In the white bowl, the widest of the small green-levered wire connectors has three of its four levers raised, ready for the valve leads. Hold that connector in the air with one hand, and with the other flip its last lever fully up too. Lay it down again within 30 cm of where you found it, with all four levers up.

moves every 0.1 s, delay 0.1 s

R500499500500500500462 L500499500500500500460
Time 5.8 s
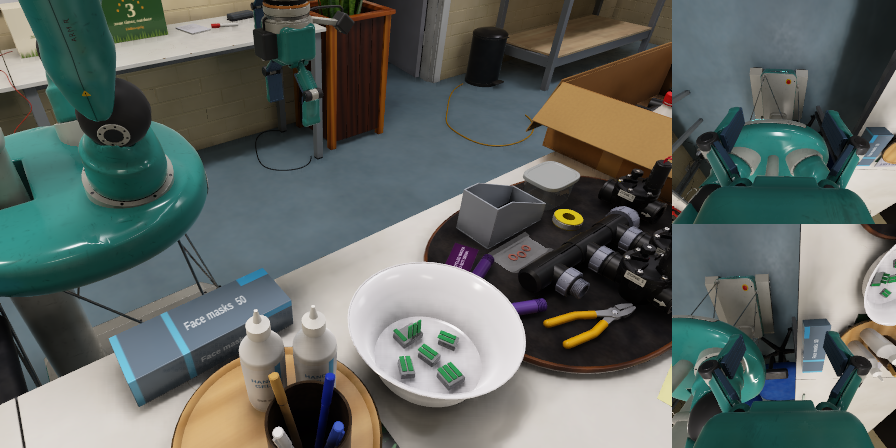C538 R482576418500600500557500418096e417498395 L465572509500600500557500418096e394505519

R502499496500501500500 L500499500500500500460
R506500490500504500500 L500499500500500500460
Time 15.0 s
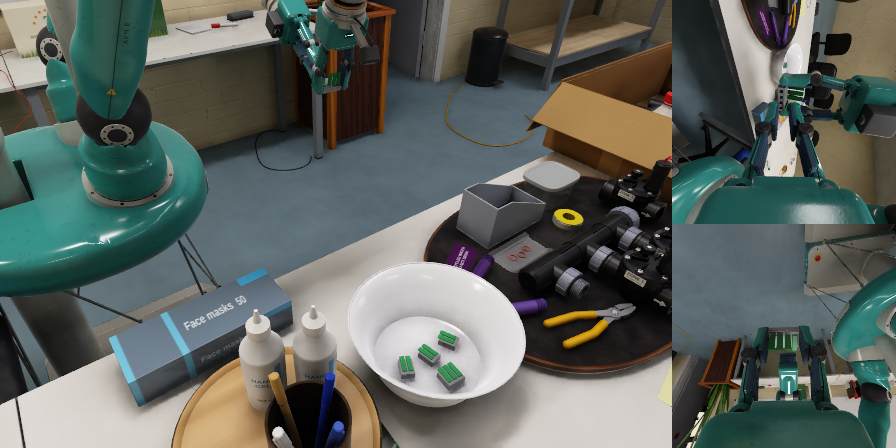C538 R497576452483594529413500450037e444502405 L490572461543550425525414456013e402510518

L503501494499500499500
L504502493
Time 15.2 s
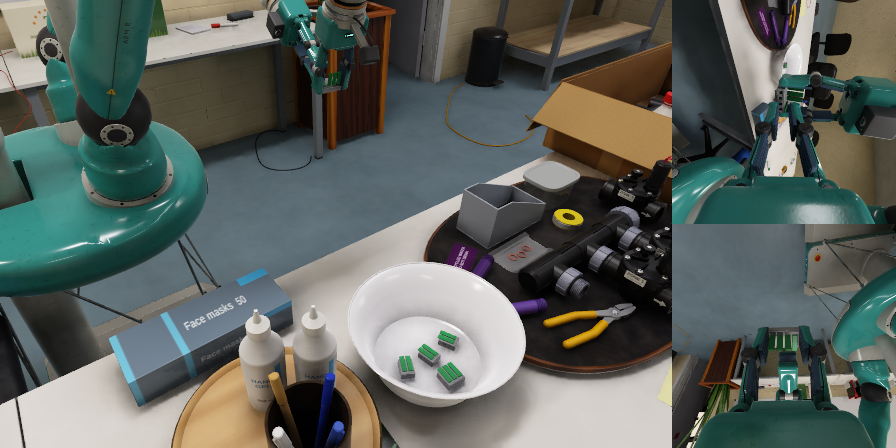C538 R497576452483594529413500450037e444502405 L491572460543550425524413457013e403510518

L503502493
L502501495
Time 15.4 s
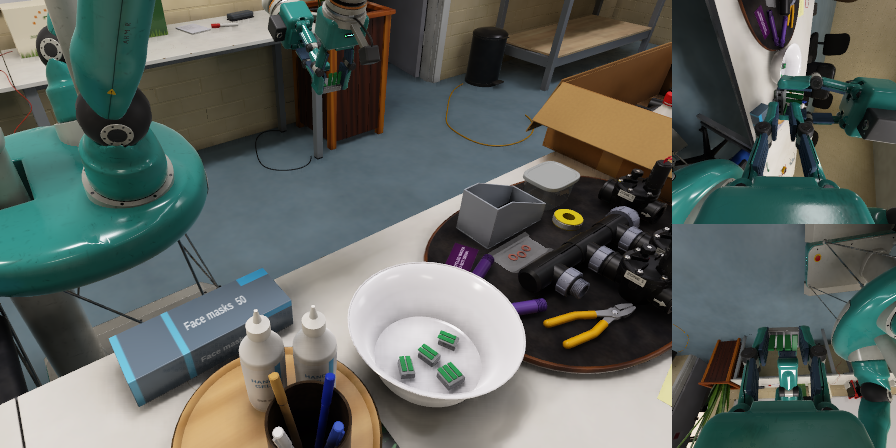C538 R497576452483594529413500450037e444502405 L492573458543549425524413457013e404511517

L502499496
L502497497
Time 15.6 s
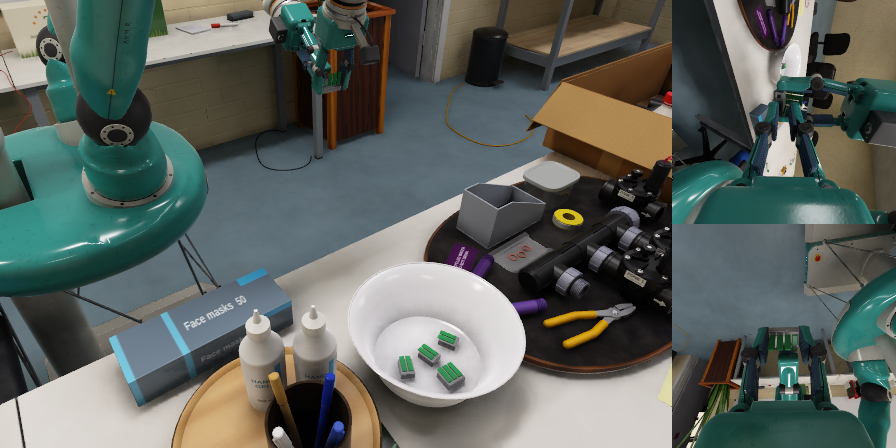C538 R497576452483594529413500450037e444502405 L492573457544549425524413457013e405511516

L501496497
L500495498
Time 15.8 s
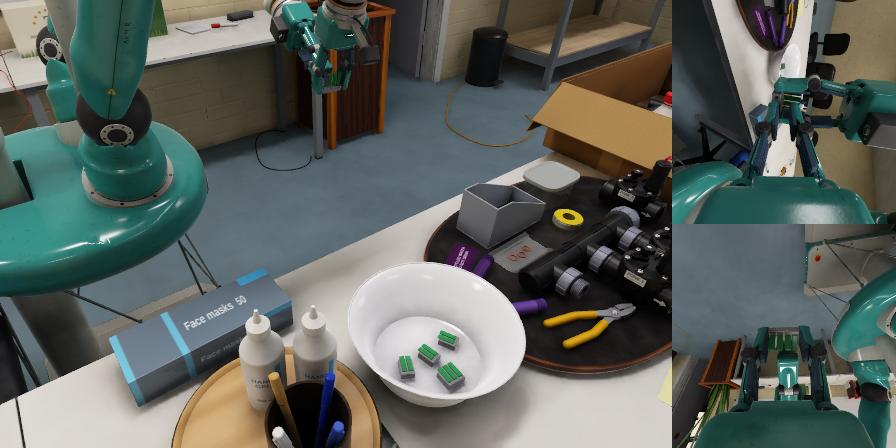C538 R497576452483594529413500450037e444502405 L493573457544549425524413457013e405511516

L501493498
L502493497
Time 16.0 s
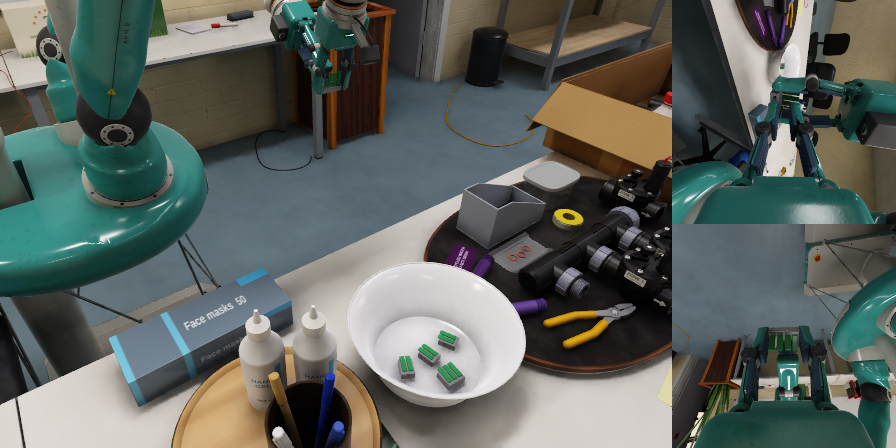C538 R497576452483594529413500450037e444502405 L493572457543549425524413457013e405511516

L502493495
L502494495
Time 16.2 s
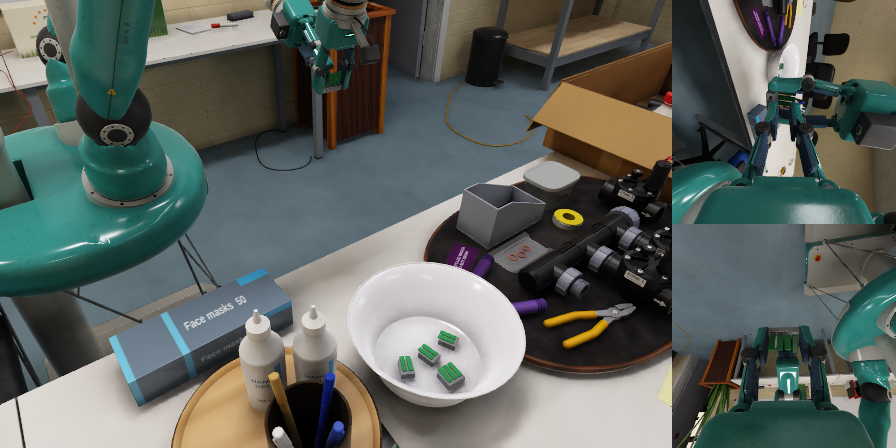C538 R497576452483594529413500450037e444502405 L493570456544549425524413457013e405511515

L502494494
L503496494
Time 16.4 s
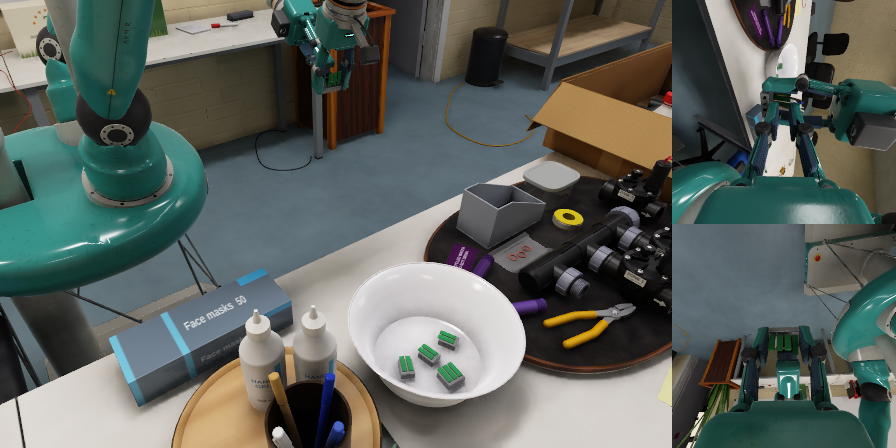C538 R497576452483594529413500450037e444502405 L494570455543549425524413457013e405511514

L503497494
L503498495
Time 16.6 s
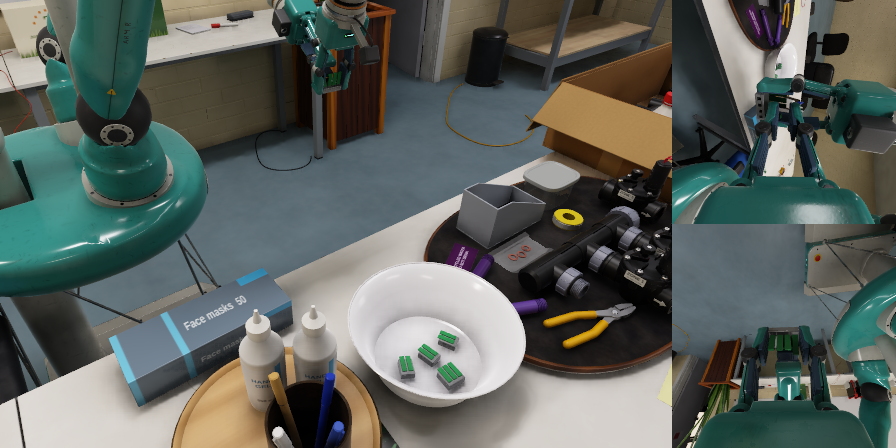C538 R497576452483594529413500450037e444502405 L495569453543549425524413457013e406511514

L502498496
L501498497
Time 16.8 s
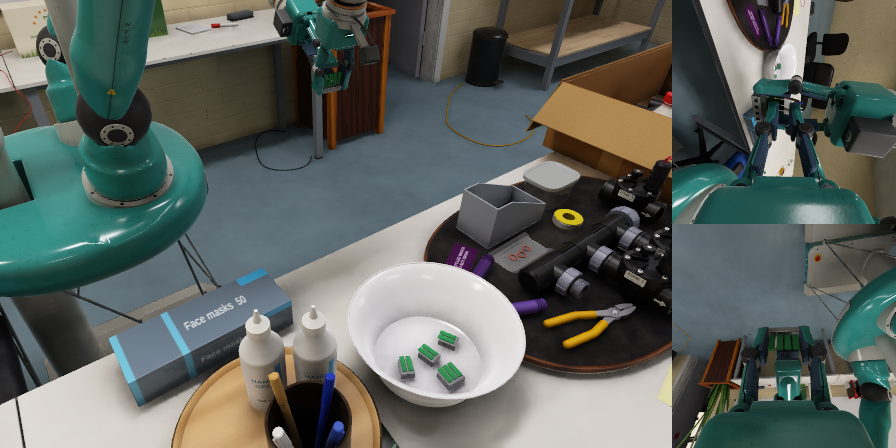C538 R497576452483594529413500450037e444502405 L495569452543549425524413457013e406511513

L500498499
L497497504
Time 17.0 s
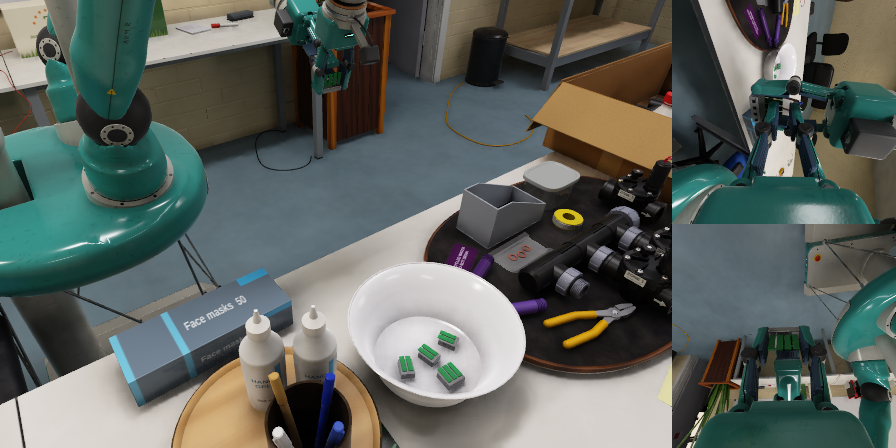C538 R497576452483594529413500450037e444502405 L495569452543549425524413457013e406511513

L494494509
L491492515
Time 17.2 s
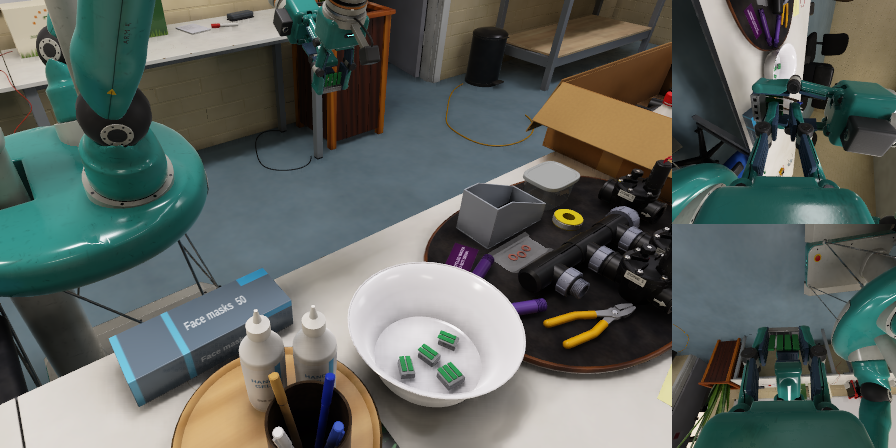C538 R497576452483594529413500450037e444502405 L494568454544549425524413457013e405511514

L489491518
L489491518
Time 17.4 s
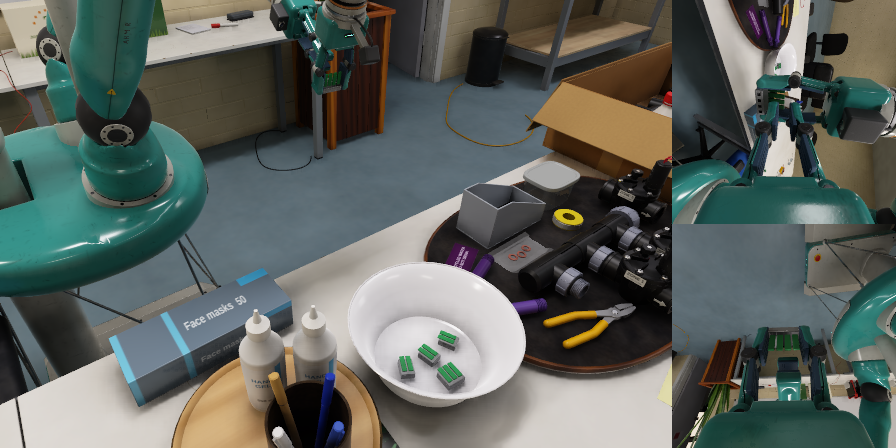C538 R497576452483594529413500450037e444502405 L492566458544549425524413457013e402509516

L491494515
L495497508
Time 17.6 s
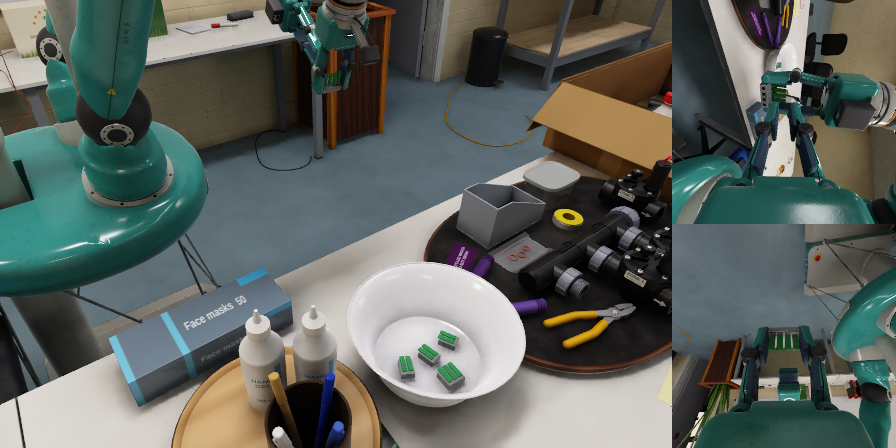C538 R497576452483594529413500450037e444502405 L490565462544549425524413457013e400508518

L498498502
hold
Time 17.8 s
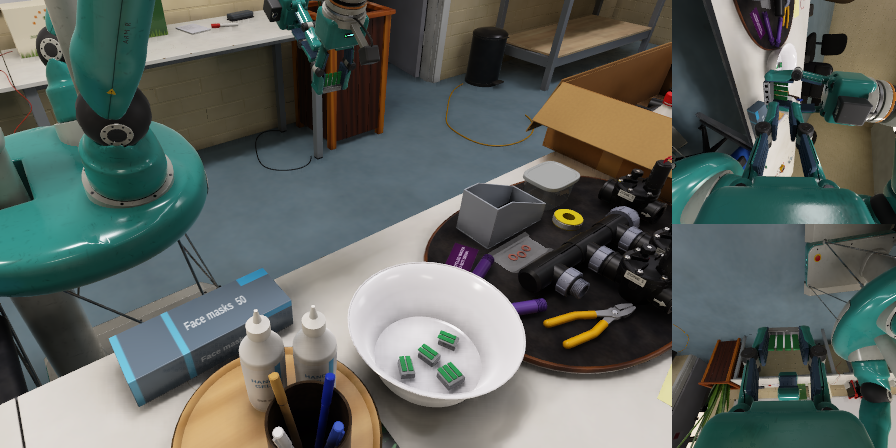C538 R497576452483594529413500450037e444502405 L490565462544549425524413457013e399508519

hold
R501499493 L496495506500500500540
R502500484499500500500 L492491512500500500540
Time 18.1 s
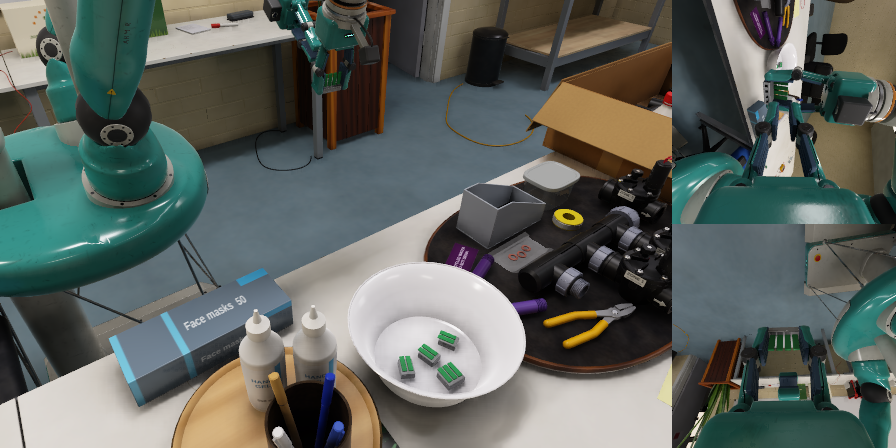C538 R497576451483594529413500450037e444502404 L489565462543549425524413457013e398507519

R504502471498499499500 L488486519500500500540
R507503460496499498500 L486483523500500500540
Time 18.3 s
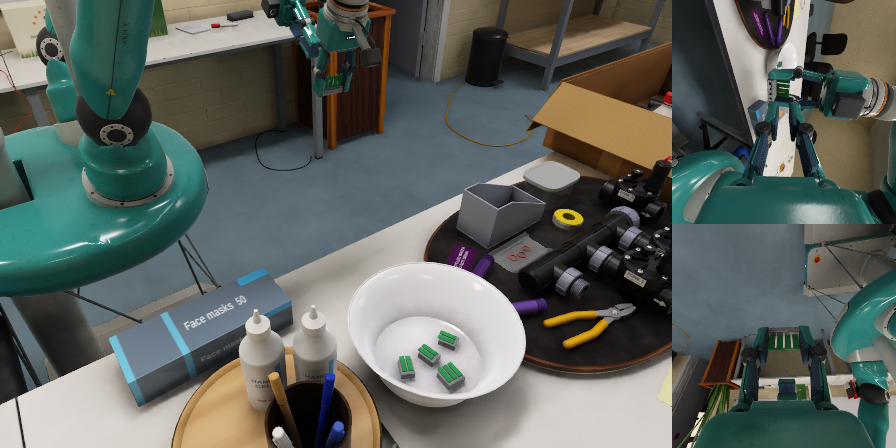C538 R497577447483594529413500450037e443502403 L487563466544549425524413457016e395506521

R509504452495499497500 L487484522500500500537
R509504449494499497500 L489486519
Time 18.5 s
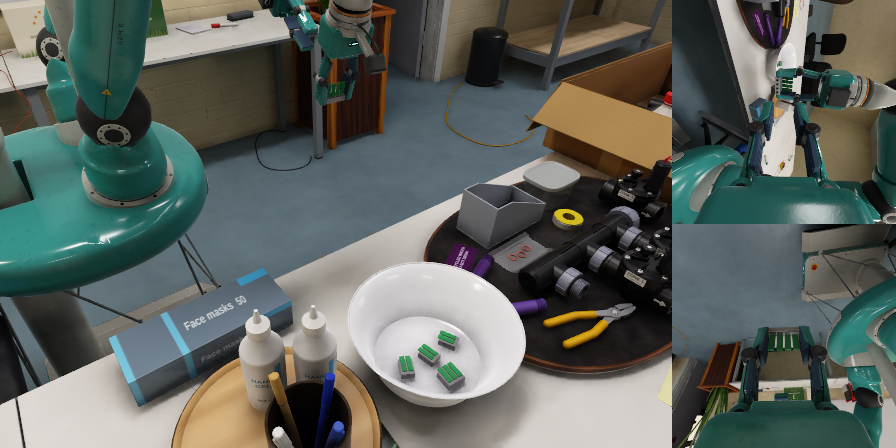C538 R499578437485595526414500449037e442502401 L484559471544549425524413458039e391505524

R509505448494499497500 L491489514
R509505448494499496500 L494493510
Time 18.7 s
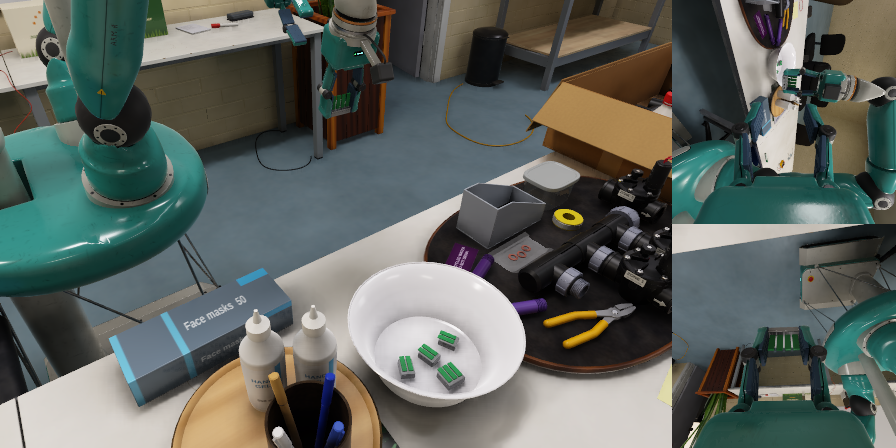C538 R502579424487597521414500449037e441502400 L482556476544549425524413457057e388504525

R509504448494499496500 L497495505
R510504448494499497500 L498497502
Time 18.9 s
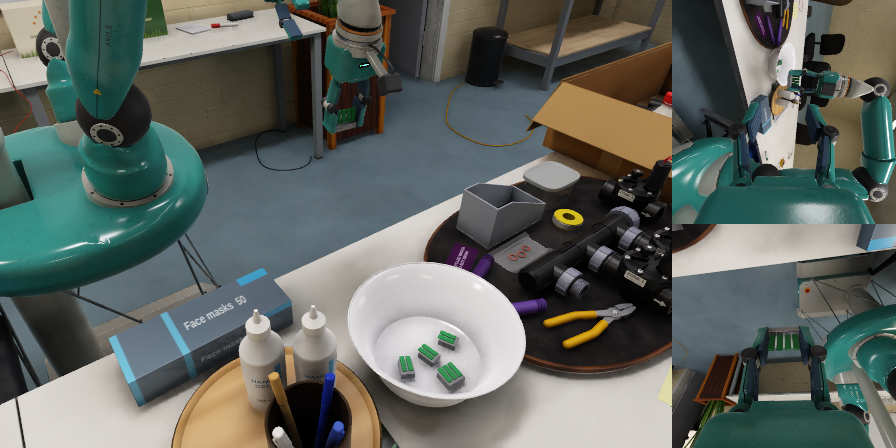C538 R504580412490598518414500448037e441502398 L481555477544549425524413458057e387503526

R510505448494499497500
R510507449494498497500
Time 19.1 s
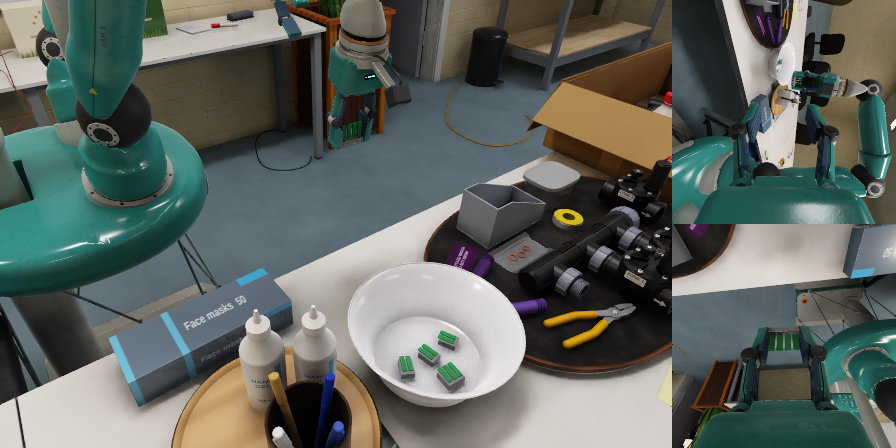C538 R506582401492599514415500448037e442503397 L481555477544549425524413457057e387503526

R511510450494498497500 L500499500
R513515452495499497500
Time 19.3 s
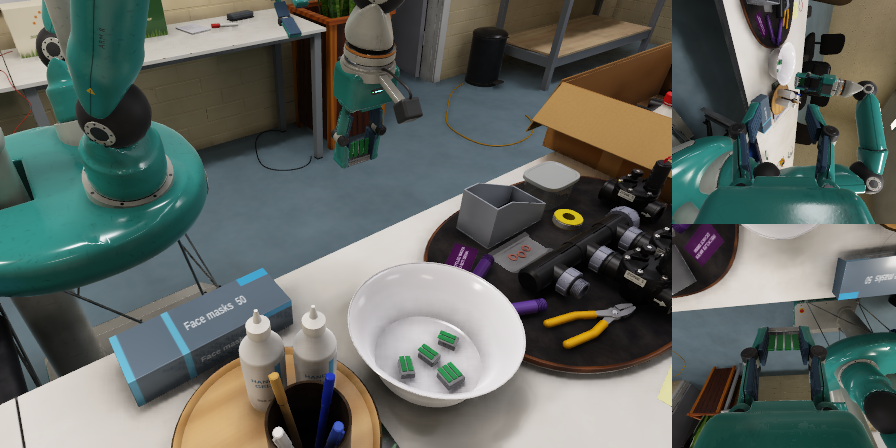C538 R508584390493599510416500446037e444504395 L481555477544549425524413457057e387503526

R514520454495499497500
R515526458495499497500
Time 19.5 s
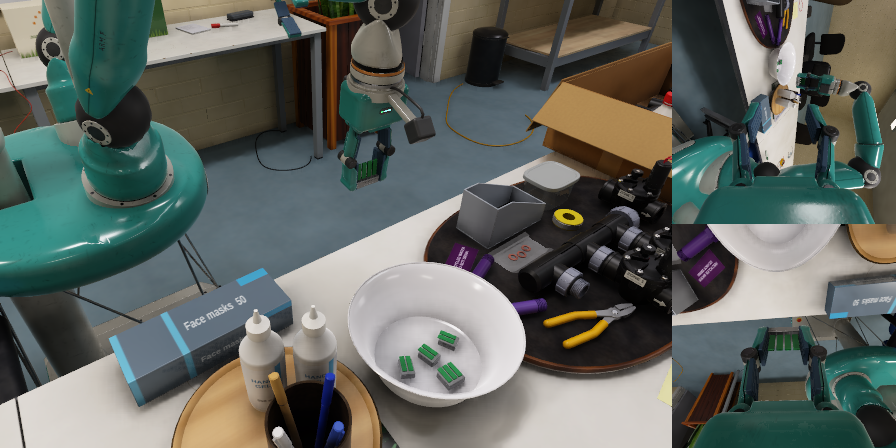C538 R510587383495600508416500446037e448507393 L481555477544549425524413457057e387503526

R517532464496498497500
R518538471497498498500
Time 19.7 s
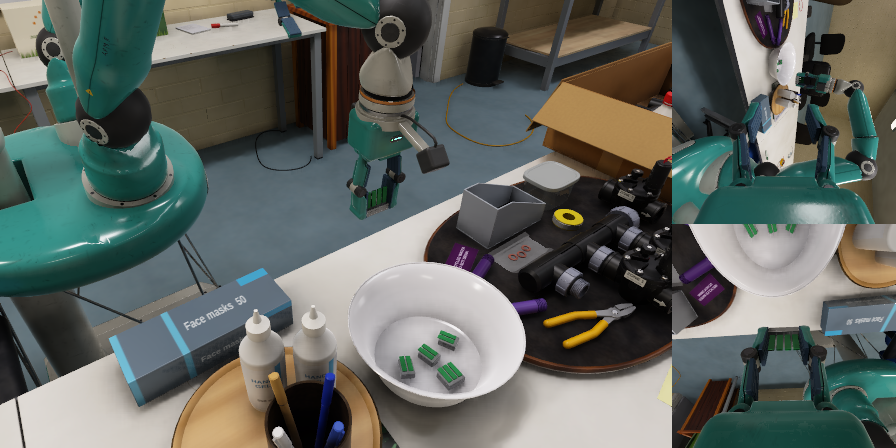C538 R515595372497600504417500445037e452511390 L481555477544549425524413457057e387503526

R518543479497499498500
R518546486497499498500
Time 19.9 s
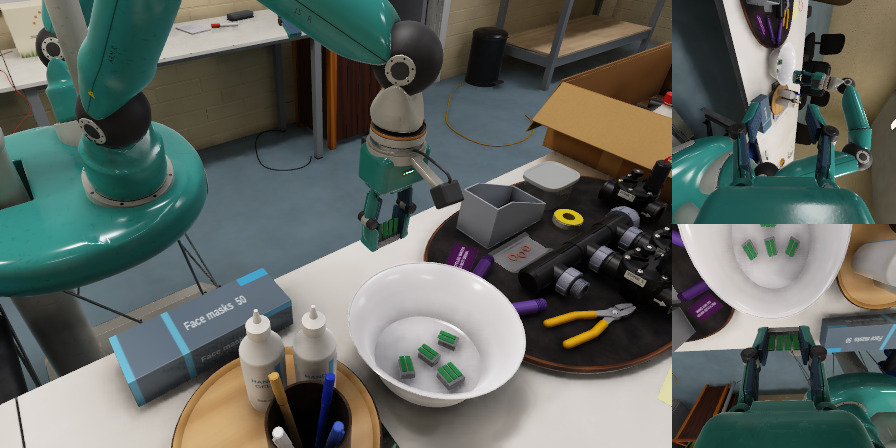C538 R518602368497600503417500444037e458516388 L481555477544549425524413457057e387503526

R518547490498499498500
R518547492498499498500
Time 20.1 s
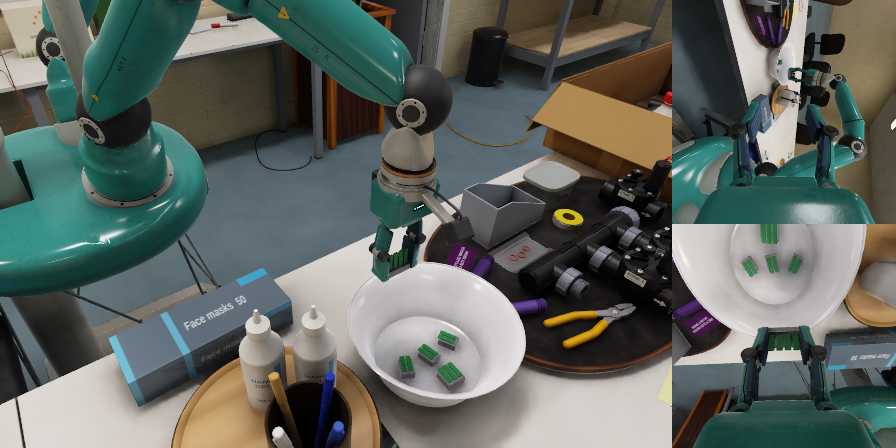C538 R522615365499600501418500443037e463522385 L481555477544549425524413457057e387503526

R515545493
R510541495
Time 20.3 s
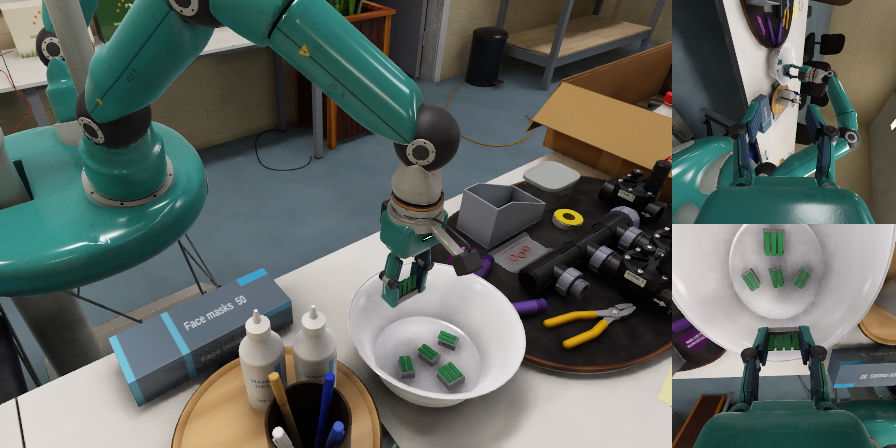C538 R525623364499600500418499443037e468528384 L481555477544549425524413457057e387503526

R506533498
R502525500
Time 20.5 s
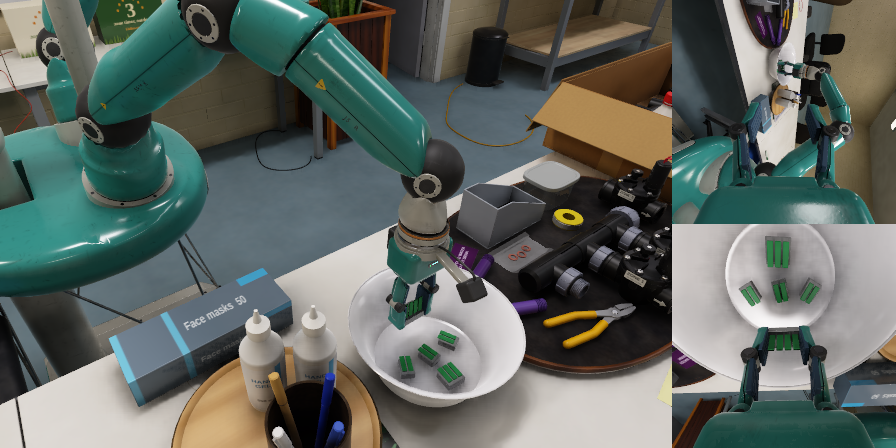C538 R527633363499600500418500443037e471533382 L481555477544549425524413457057e387503526

R501518500
R500513500
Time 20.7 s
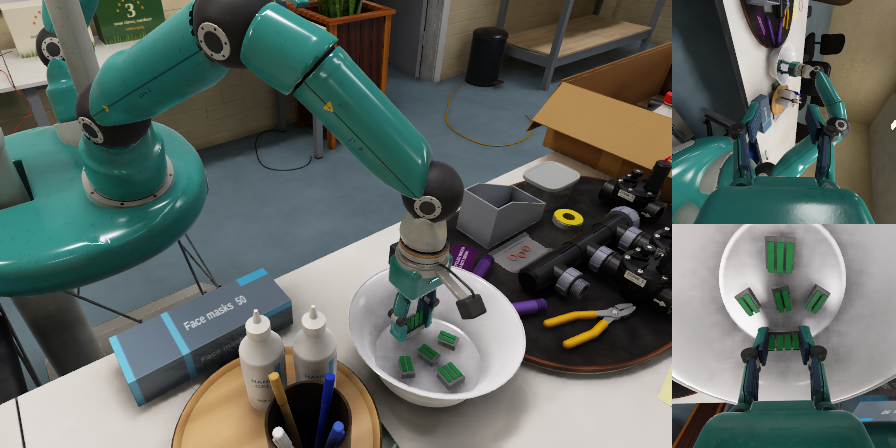C538 R527637363500600500418500443037e473536382 L481555477544549425524413457057e387503526

R500507500
R499503500
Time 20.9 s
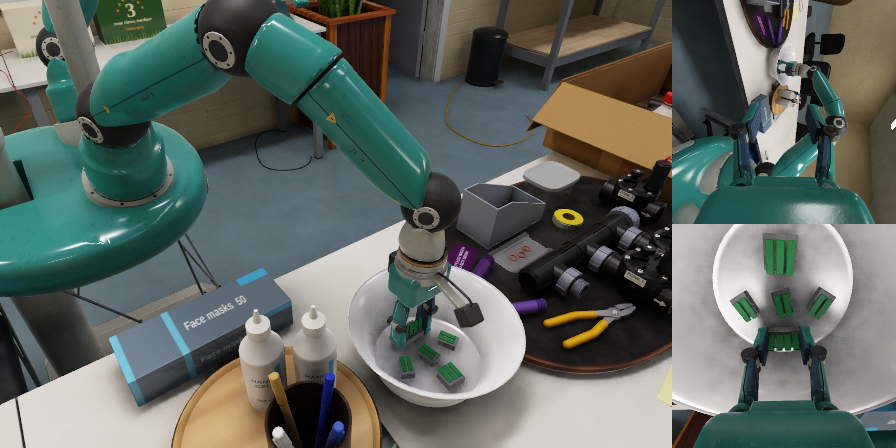C538 R527639363500600500418500443037e473537382 L481555477544549425524413457057e387503526

hold
R500499500500499500500
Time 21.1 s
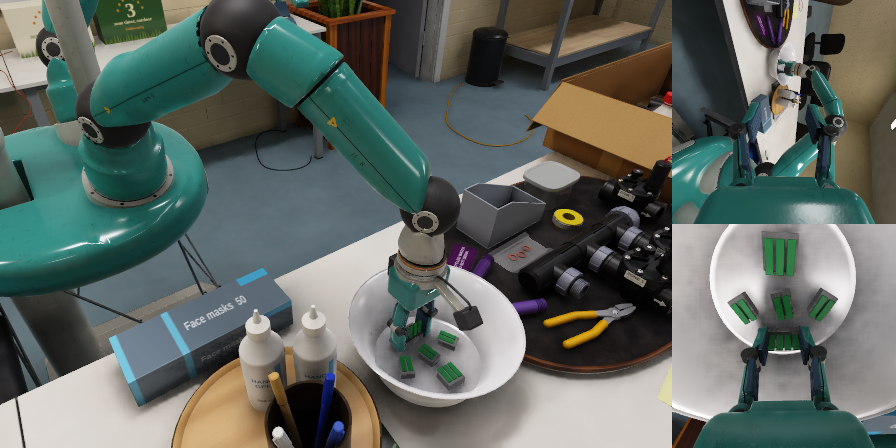C538 R527639363500600500418500443037e473537382 L481555477544549425524413457057e387503526

R500499500
hold
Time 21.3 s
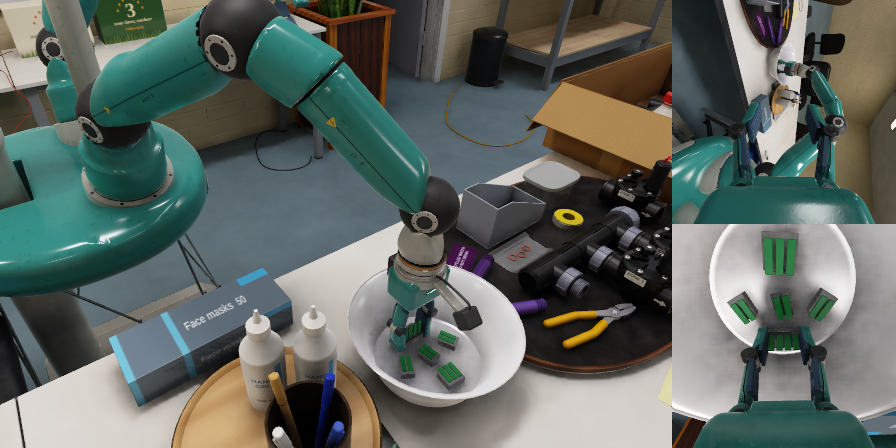C538 R527639363500600500418500442037e473537382 L481555477544549425524413457057e387503526

R500499500500500500520
hold
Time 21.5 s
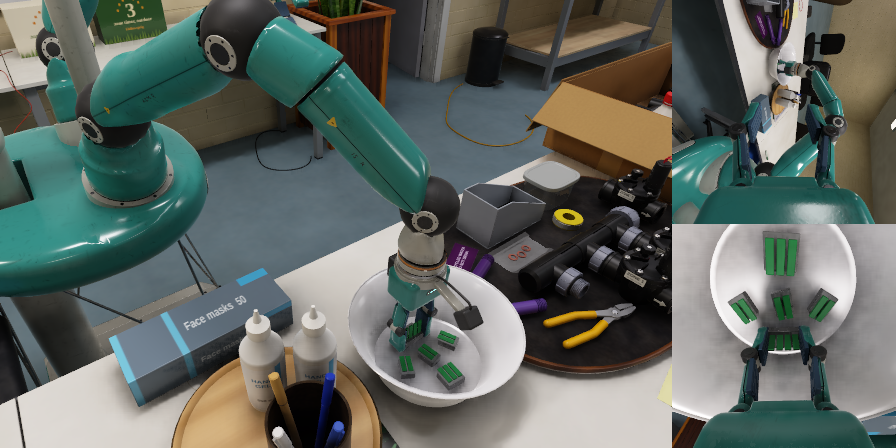C538 R527639363500600500418500442039e473537382 L481555477544549425524413457057e387503526

hold
hold
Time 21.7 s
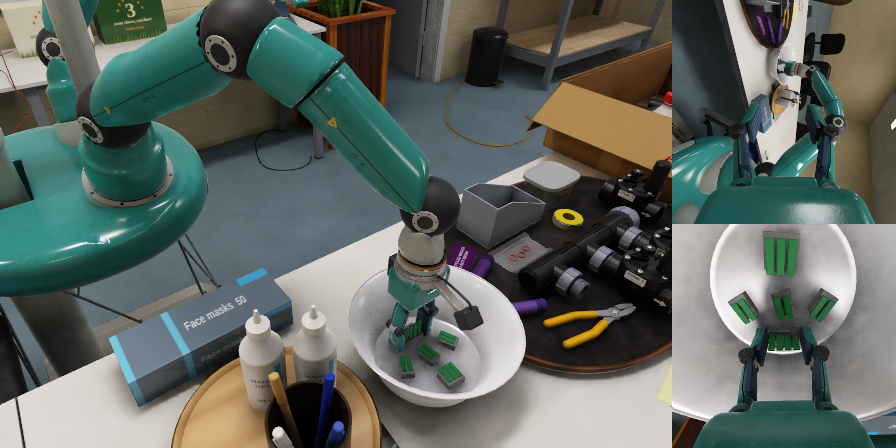C538 R527640363500600500418500442057e473537382 L481555477544549425524413457057e387503526

hold
hold
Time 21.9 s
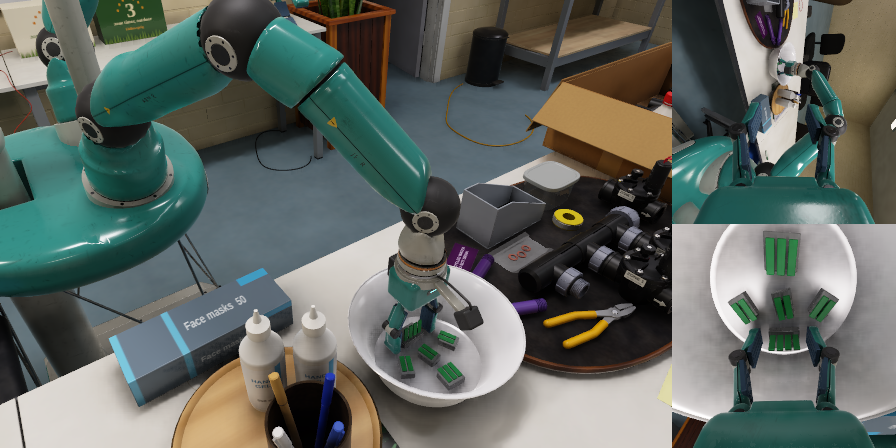C538 R527640363500600500418500442058e474537382 L481555477544549425524413457057e387503526

hold
R499494500
R499486500
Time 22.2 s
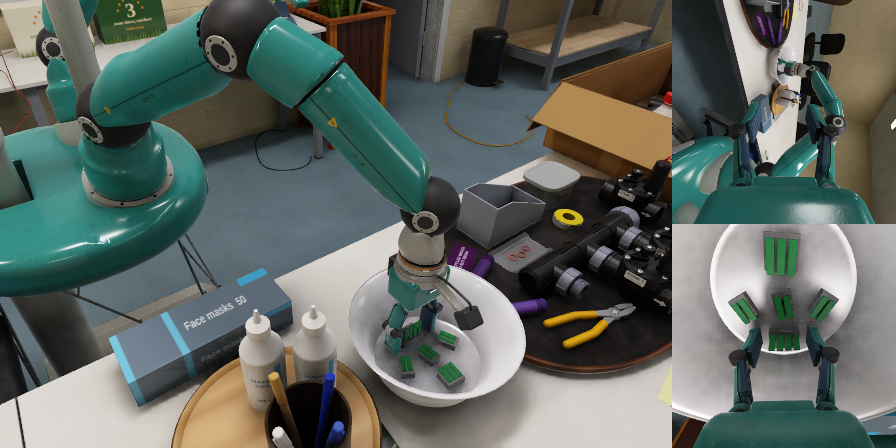C538 R527638363500600500418500442058e473537382 L481555477544549425524413457057e387503526

R500475500
R499466500
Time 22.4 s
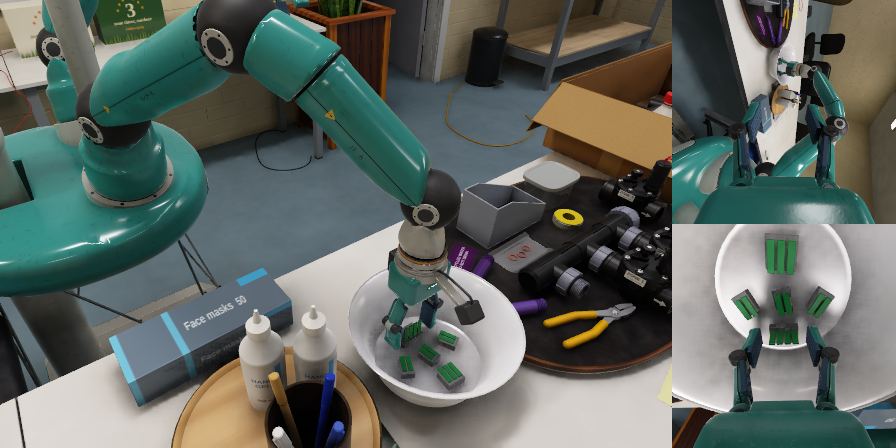C538 R527632363500600500418500442058e472534382 L481555477544549425524413457057e387503526

R498460501
R495459502
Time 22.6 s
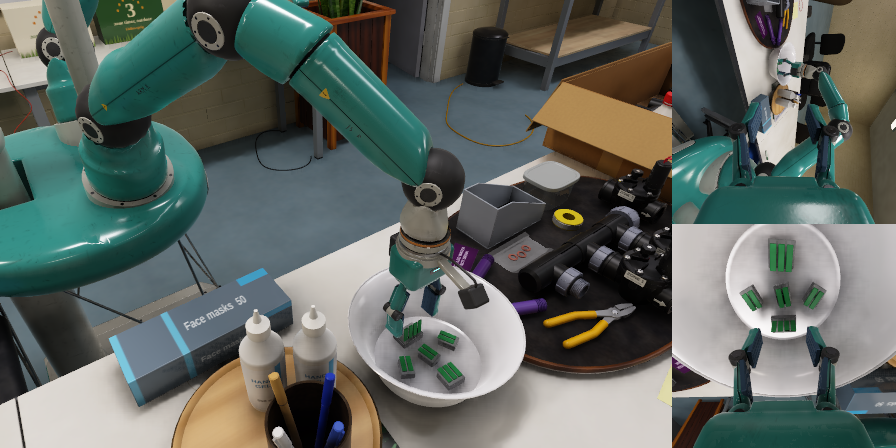C538 R527623363500600500418500442058e469529384 L481555477544549425524413457057e387503526

R492459504
R489461506
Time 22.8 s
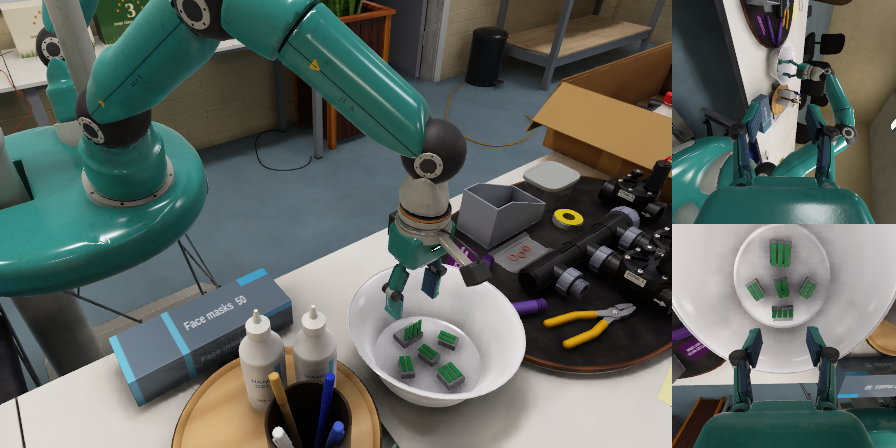C538 R525617364500600500418500442058e465524385 L481555477544549425524413457057e387503526

R488466506
R489473505
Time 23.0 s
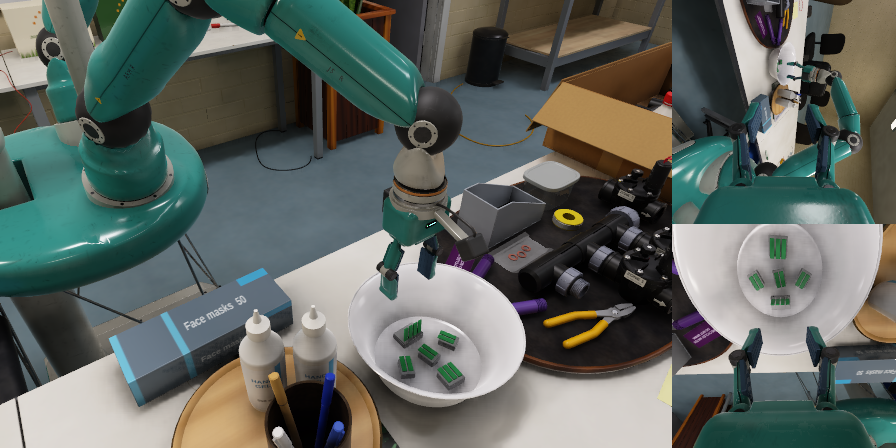C538 R523609365500600500418500442058e461519387 L481555477544549425524413457057e387503526

R492483503
R496491502
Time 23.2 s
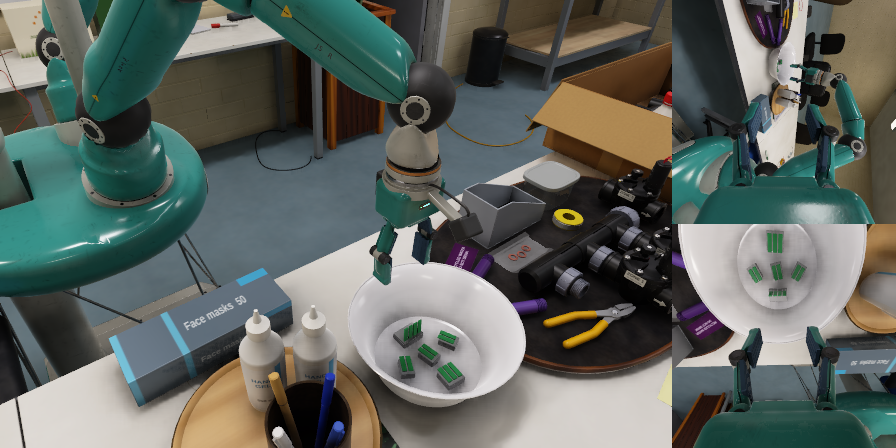C538 R521605366500600500418500442058e459517387 L481555477544549425524413457057e387503526

R499496501
hold
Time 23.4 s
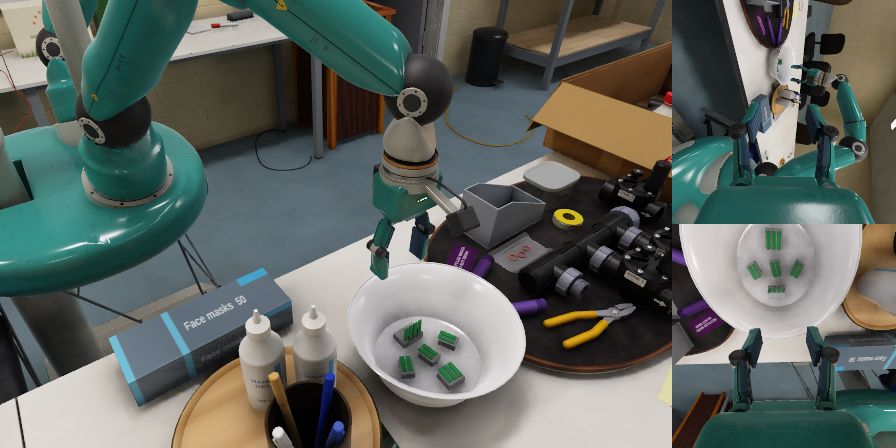C538 R521605366500600500418500442058e458517388 L481555477544549425524413457057e387503526

hold
hold
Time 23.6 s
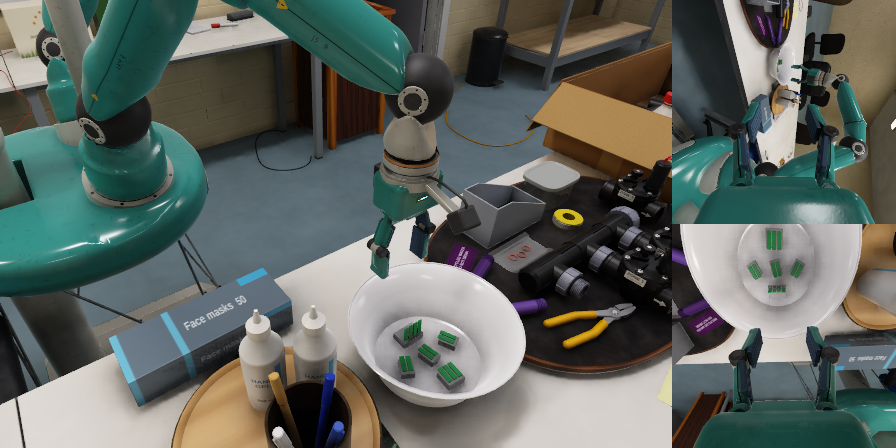C538 R521605366500600500418500442058e459517388 L481555477544549425524413457057e387503526

hold
hold
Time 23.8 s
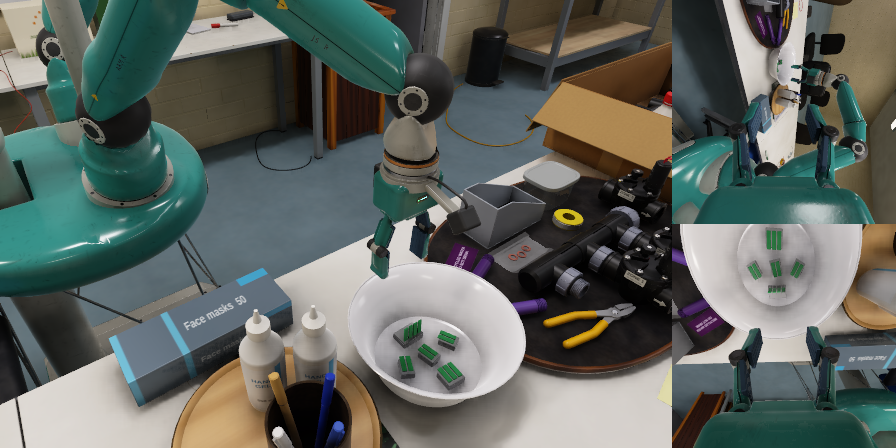C538 R521605366500600500418500442058e459517388 L481555477544549425524413457057e387503526

hold
hold
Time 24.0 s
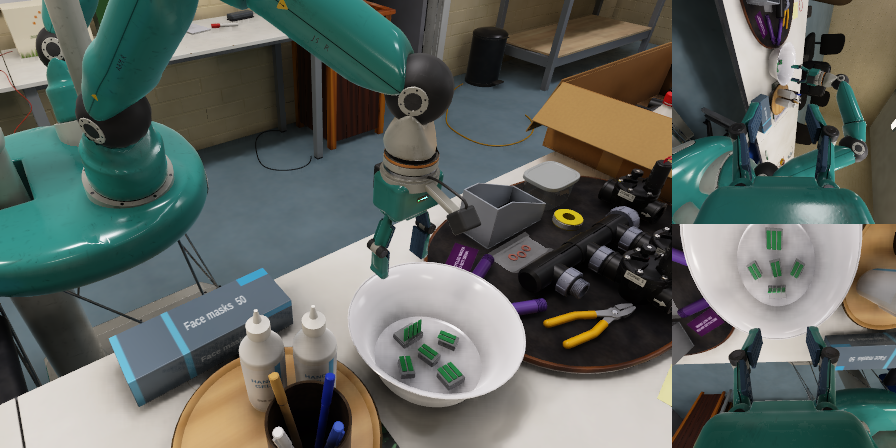C538 R521605366500600500418500442058e459517388 L481555477544549425524413457057e387503526

hold
hold
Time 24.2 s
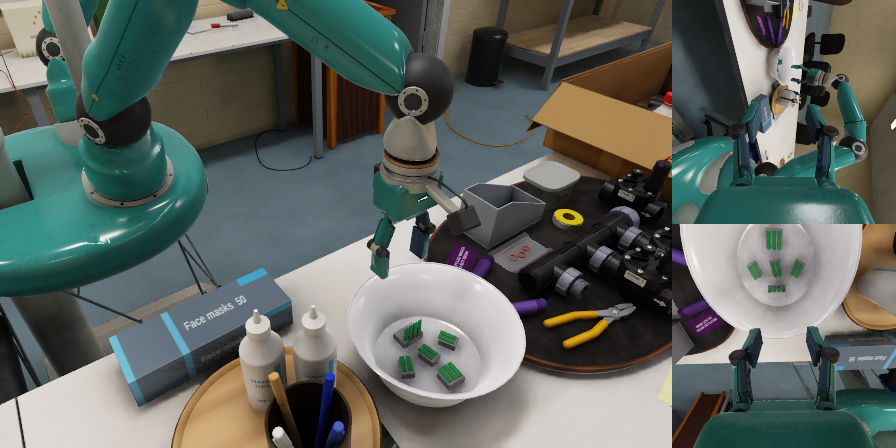C538 R521605366500600500418500442058e459517388 L481555477544549425524413457057e387503526

done
